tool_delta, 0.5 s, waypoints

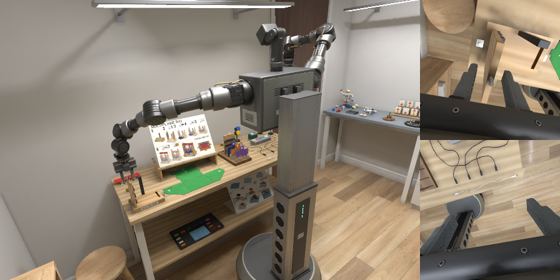R 560 307 1792, 0 100 0, 88 0 47, 110. L -507 658 1129, 0 100 0, 85 0 53, 40. Base. Camera 840, -3 37 93, 100 8 0

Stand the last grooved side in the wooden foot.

R499500500 L509539449500500500500 B500500500
